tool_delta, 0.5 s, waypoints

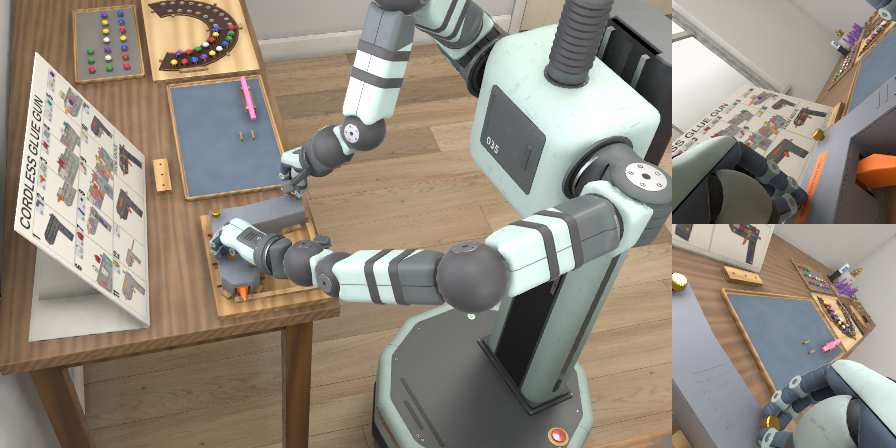R -29 1027 1039, 0 100 -1, -52 0 85, 6, tips 13 29 104, 20 48 105, 6 48 105, -8 36 47. L -137 1034 900, -42 86 30, 69 52 -51, 0, tips 10 -41 102, 18 -39 104, 3 -43 106, -11 -42 102. Base. Camera 1096, 3 73 68, 100 -4 0

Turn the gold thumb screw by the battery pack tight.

R502500502501500629494t503510497i499495498m499495498r500500500 L501507509498501500501t502499500i499504498m500504499r500500500
